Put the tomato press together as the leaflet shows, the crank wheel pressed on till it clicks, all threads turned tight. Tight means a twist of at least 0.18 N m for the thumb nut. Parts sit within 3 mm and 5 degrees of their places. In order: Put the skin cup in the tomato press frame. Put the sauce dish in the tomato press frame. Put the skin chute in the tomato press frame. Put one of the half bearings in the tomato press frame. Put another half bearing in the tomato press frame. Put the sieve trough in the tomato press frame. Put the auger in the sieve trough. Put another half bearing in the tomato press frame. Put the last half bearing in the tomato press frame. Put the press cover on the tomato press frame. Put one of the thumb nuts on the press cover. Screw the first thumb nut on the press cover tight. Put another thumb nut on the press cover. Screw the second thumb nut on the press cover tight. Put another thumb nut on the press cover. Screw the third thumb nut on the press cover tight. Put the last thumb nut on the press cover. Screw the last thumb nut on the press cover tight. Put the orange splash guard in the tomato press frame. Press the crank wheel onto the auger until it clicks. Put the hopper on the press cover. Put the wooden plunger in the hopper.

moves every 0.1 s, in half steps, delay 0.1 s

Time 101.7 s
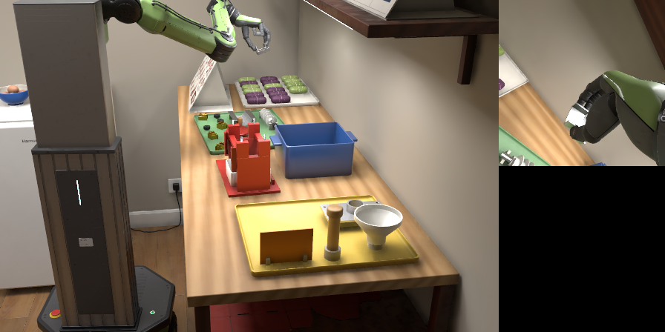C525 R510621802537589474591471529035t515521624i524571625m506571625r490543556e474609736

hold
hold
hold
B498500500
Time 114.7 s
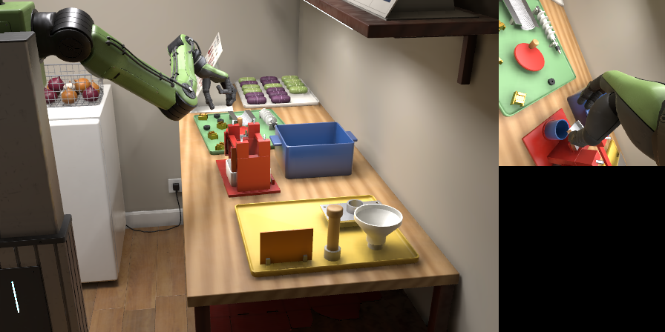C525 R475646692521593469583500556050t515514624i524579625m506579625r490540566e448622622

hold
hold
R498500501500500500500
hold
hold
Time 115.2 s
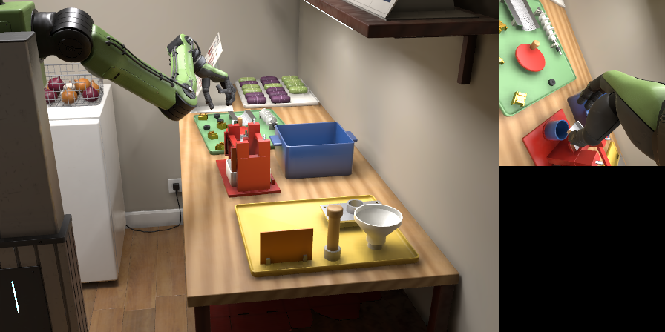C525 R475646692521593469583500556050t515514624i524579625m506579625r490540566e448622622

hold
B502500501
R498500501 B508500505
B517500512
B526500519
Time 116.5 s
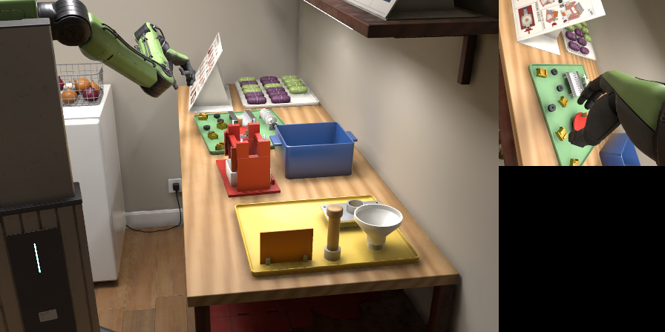C525 R429647763527593475567500574050t515514624i524579625m506579625r490540566e419622688

B572503548
B572503549
B571503549
B568503547
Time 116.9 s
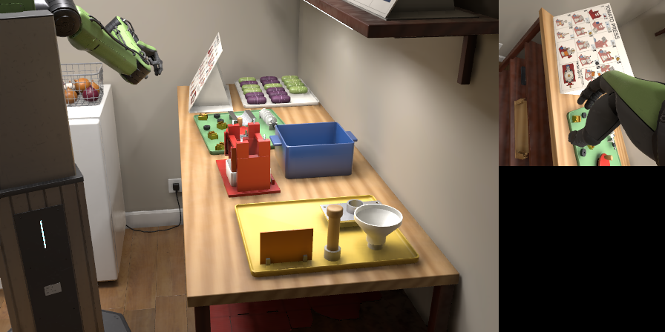C525 R393647801530593479556500583050t515514624i524579625m506579625r490540566e394622726

B565503544
B560503540
B553502535
B545502530
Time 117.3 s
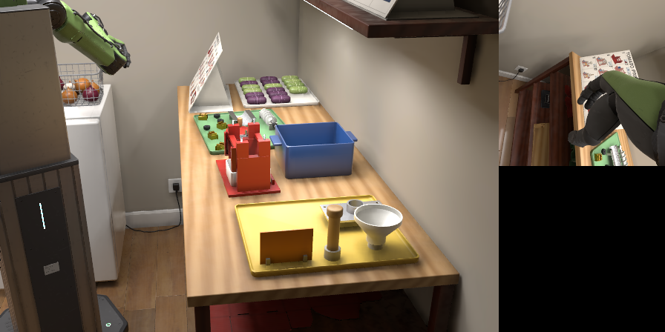C525 R358647830533593483546501589050t515514624i524579625m506579625r490540566e369622755

R503498495 B539502525
B531501520
B522501513
R504498498 B512501507
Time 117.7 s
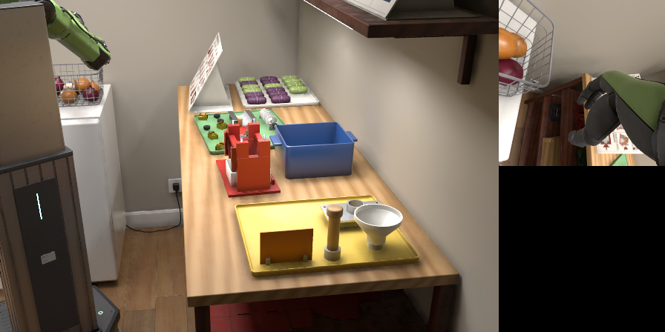C525 R338647843534593485540500592050t515514624i524579625m506579625r490540566e354622768

B504501502
B500501494
B499501486
B500501476
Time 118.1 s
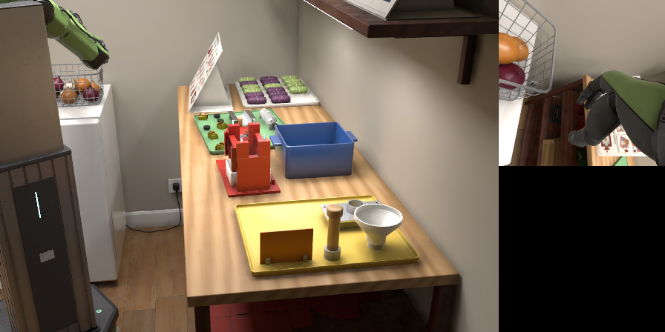C525 R342646842534593484542500591050t515514624i524579625m506579625r490540566e355622768

B500501467
B500501458
R504500499500500500500 B500501449
B500501442
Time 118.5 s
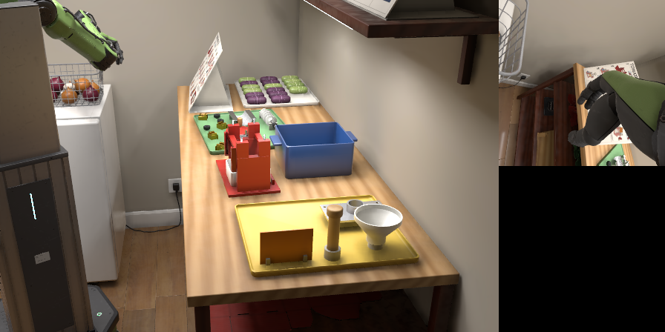C525 R362647837532593481552500585050t515514624i524579625m506579625r490540566e367622762

B500501435
B500501429
R499500498 B501501425
R499498498500502500500 B501501421
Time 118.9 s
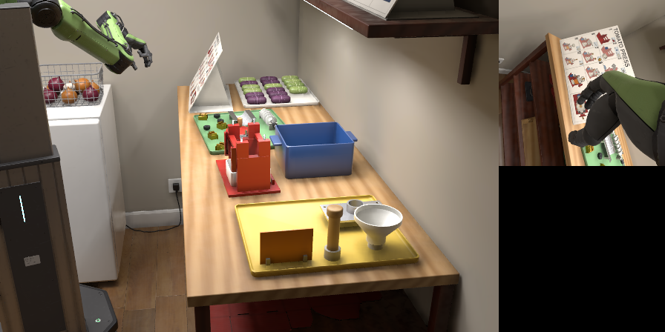C525 R396647822527593474568500573050t515514624i524579625m506579625r490540566e385622748

R501498497 B501501418
B500501416
B500501415
B500501416
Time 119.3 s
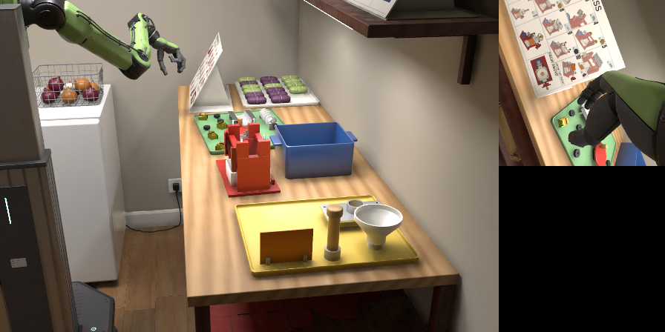C525 R431647795520593468584500554050t515514624i524579625m506579625r490540566e402622726

B501501418
B501501420
R499500501 B501501423
B501501427
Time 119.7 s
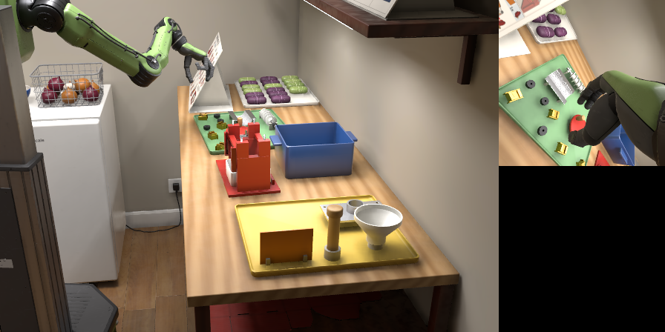C525 R460647759511593464595500530050t515514624i524579625m506579625r490540566e413622702

B501501434
B501501440
B501501447
B501501455
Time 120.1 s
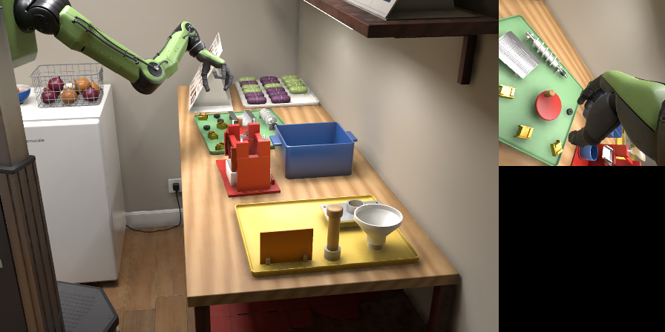C525 R472647734505593463599500515050t515514624i524579625m506579625r490540566e418622682

R499500502 B501501464
R497500501500498500500 B501501473
B501501482
R499498502 B500501490
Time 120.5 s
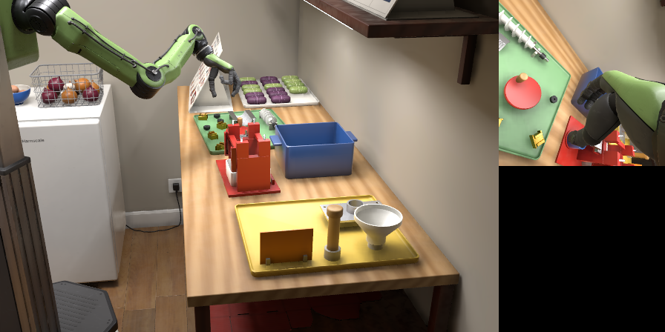C525 R477647720502593463600500507050t515514624i524579625m506579625r490540566e419622673

R499498502
hold
hold
hold
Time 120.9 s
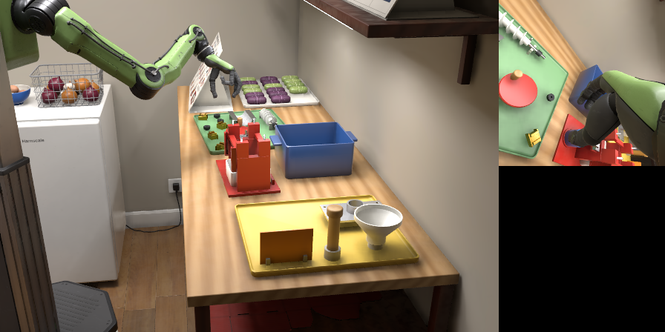C525 R478647719502593463600500507050t515514624i524579625m506579625r490540566e419622672

hold
R500500500
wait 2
Ri500501500 B500500500
Rt500496501i500505501m500503501r500500502
Rt500488501i499515501m500511501r500497517
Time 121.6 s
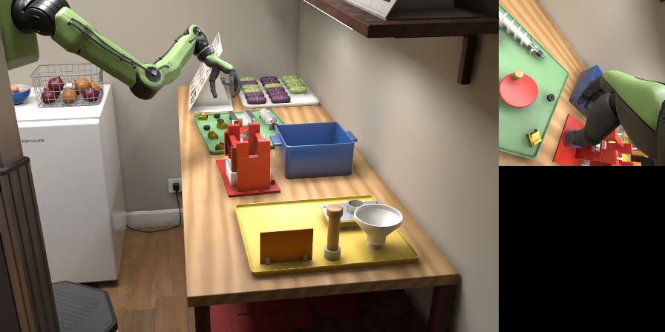C525 R478647719502593463600500507052t515513625i524581626m506579625r490540566e419622672

Rt500479499i498519500m499520501r498517545
Rt501479498i497518499m498523500r497549553
Rt501485498i498512498m498517499r497567537
Ri499507498r499547513
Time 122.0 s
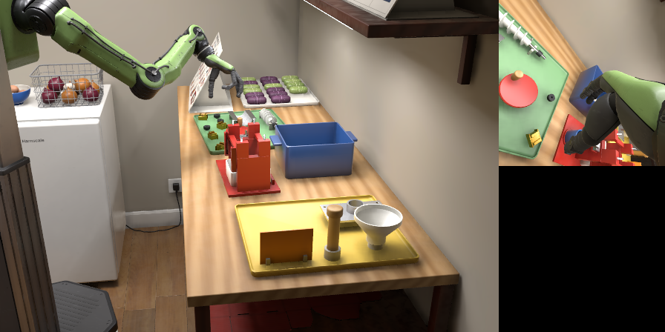C525 R478647719502593463600500507094t515492624i521601626m505601626r488567618e419622672

Rr500525499
Rr500509498
Rr500506499
R497512507500496500500t499512501i500494500m500491500r500491500
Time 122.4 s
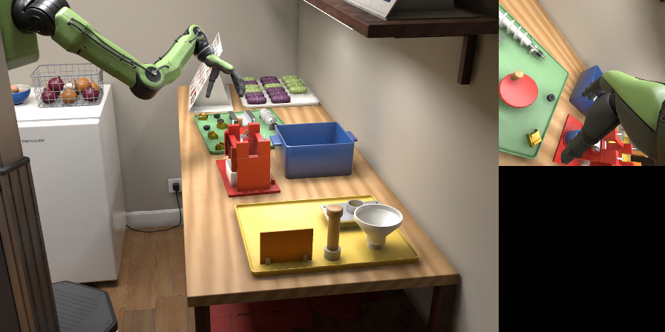C525 R478647719502593463600500507096t516488623i521602625m504606625r487605622e419622672

R494534521502488501500t499516501i500490500m500488500r500488500
R487554533504480500500t500515501m500488500r500488500
R482566540506474500500t500511500i500490499m500488500r500489500
R476572544508472501500t500512500i500489500m500488500r500488500
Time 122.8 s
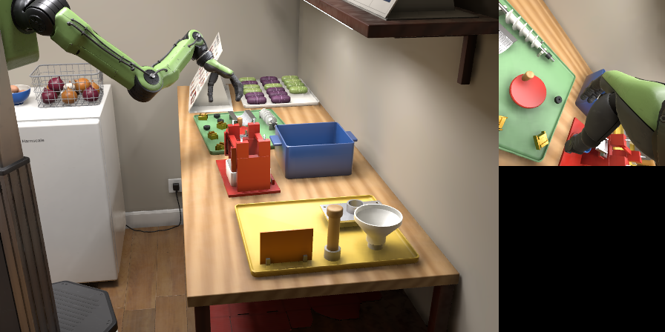C525 R476655724506594466599501517074t515504624i521592625m504594625r487593622e415627672

R471574545510472502500t500513500i500488500m500488500r500488500
R468574543510474502500t500511500i500488500m500488500r500488500
R466570540510474502500t500501500i500499500m500499500r500495500
R465562538511476500500t501507499i500495500m500498500r500495500
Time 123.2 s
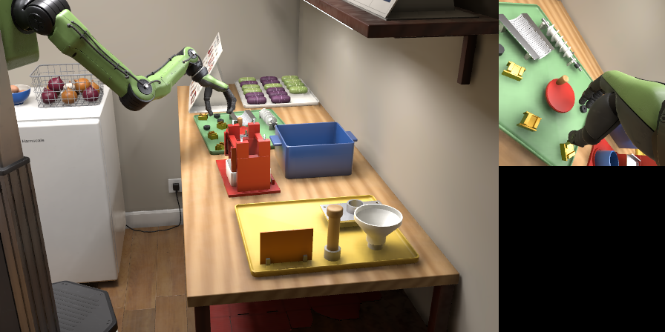C525 R470670733510596473593500536046t515517625i521578625m504579625r487578622e408634671

R467554530511480500500t500498500i501500500m500499500
R475536520508488501500t500507499i500494499m500496499
R487516510504494501500t499500500i500497500m500497500
Rt500504500m500499500
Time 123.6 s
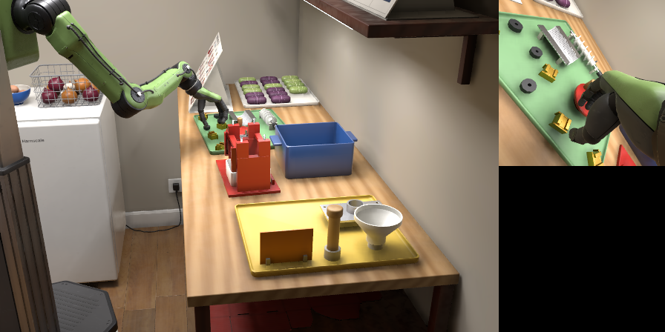C525 R465680739513597480588498548040t515521624i521574625m504577625r487575622e404637670

R499502502t501511498i500494499m500497500
Rt500502500i500499500m500499500
R500508500t500496500i500501500m500498500
R498522499501502503500
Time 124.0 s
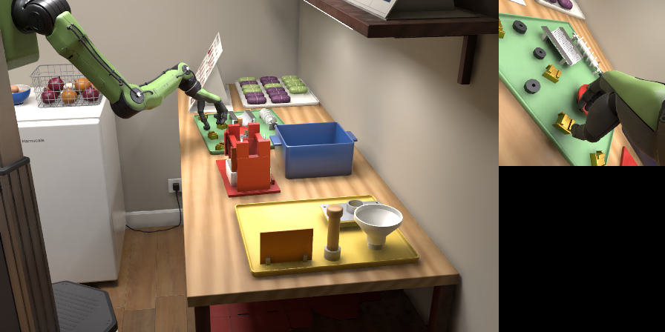C525 R465680739513597480588498548032t516526623i521571625m504575625r487575622e404637670

R498536499503502503500
R498544499503500503500
R499542497501498503500
R500532500501498503500
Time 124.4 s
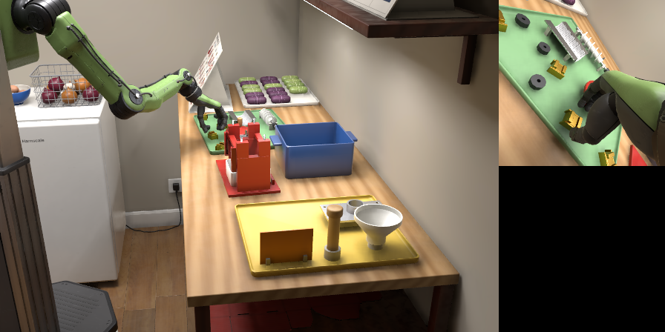C525 R464688739510598482588500547040t515519624i521574625m504575625r487575622e402639671

R500518500
R498510499t500499501
hold
Rt501497501
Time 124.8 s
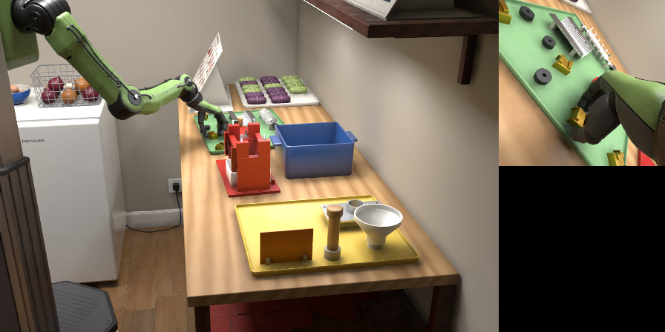C525 R464691739510598482588500548037t514522624i521574625m504575625r487575622e401639671

Rt501496501
Rt501500500i500498500m500498500r500497500
Rt501504500i500496500m500490500r500495500
Rr500495500
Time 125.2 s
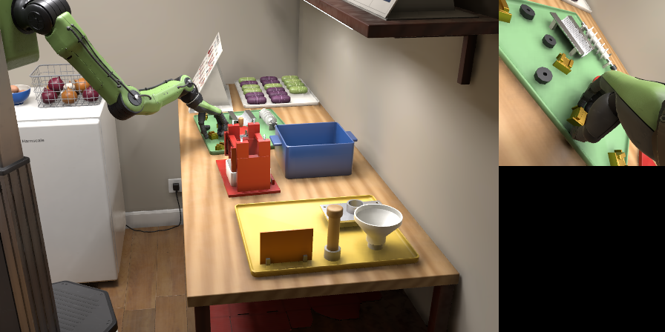C525 R464691739510598482588500548036t514522624i521573625m504573625r487574622e401639671

Rt500504500i500496500m500495500r500495500
Rt500504500i500496500m500501500r500495500
Rt500499500i500496500m500502500
Ri500496500r500497500
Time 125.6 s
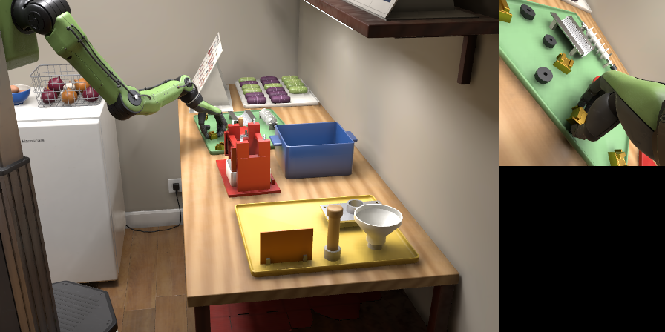C525 R464691739510598482588500548027t515527624i521569625m504568625r487567622e401639671

Rt500503500i500499500m500499500
Rt501516496i500493498m500495498
Rt502527491i500487496m500492497
R500500500t503529489i500484495m500491497r500498500
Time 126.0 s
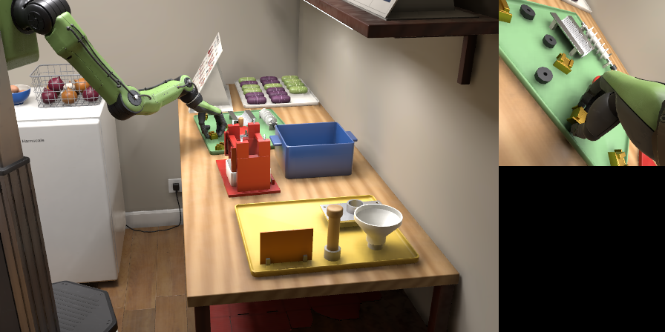C525 R464691739510598482588500548022t515530624i521567625m504567625r487565622e401639671

R500490500t502524491i500485495
R499476502499502497500
R501466503t501517495i499489497m501493498
R499462502499502497500
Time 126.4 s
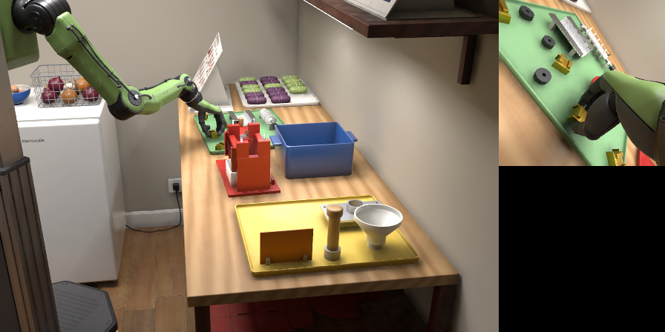C525 R464689739510598482588500547022t515530624i521567625m504567625r487563622e402639671

R497452503497502497500t501519494i499488497
R492438503t502520493i500487496m500492497
R480424507499500497500t502523492i500485496m500490497r500498500
R464414509499500497500t502522493
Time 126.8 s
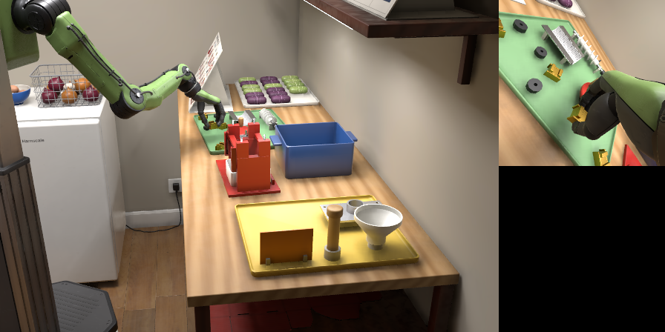C525 R463678739512597481589498546022t515530624i521567625m504567625r487563622e404637670

R454408507t502521493i500486496
R448406501498502499500t501520493i500487496m500491497
R445408493t501518494i500489497m500492497
R442408488t501516495i499490497m500493497
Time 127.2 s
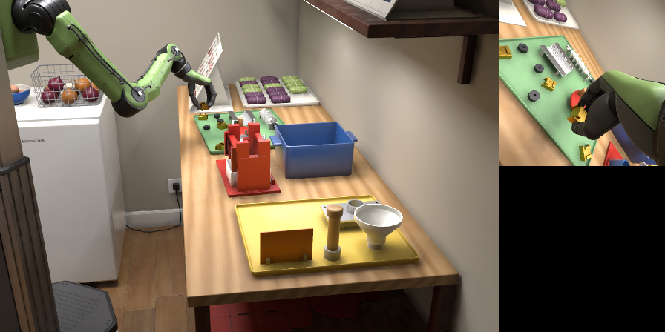C525 R454658740513597480589497546022t515530624i521567625m504566625r487561622e405636671

R444420484498500499500t501515496m500493498
R450432480i499491498
R467458485t501514496m500494498
Ri500492498
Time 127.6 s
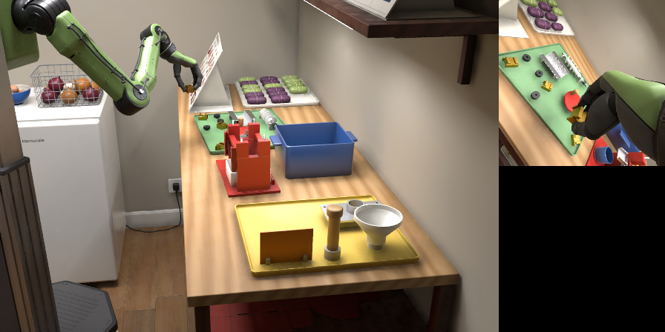C525 R443643736514597480589497546022t515529624i521567625m504566626r487561622e406635672

R498498499t500513496
Rt500512497i500493498m501495498
Rt500511497i500494498
R497492501e500492500
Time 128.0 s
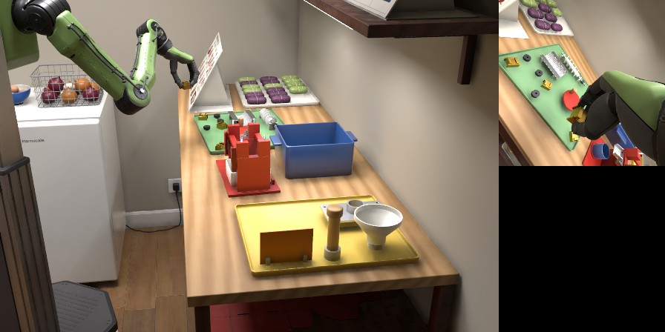C525 R442642736514597479589497546023t515529624i521566625m504566625r487561622e406635673

R497476501t500513496i500493498e500476500
R500460500t500515496i500492498m500494498e500460500
R500456500t501517495i500491498e501456498
R500462500t501518494i499490497m500493497e501460498
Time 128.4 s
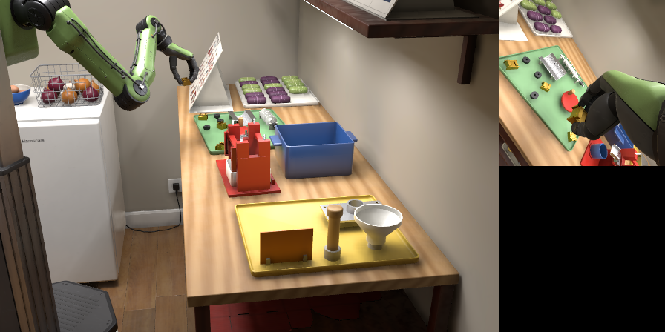C525 R442635736514597479589497546022t515529624i521567625m504566625r487561622e406628673

R500476500e501476498
Rt501517495
hold
Rt501519494i500489497m500492498
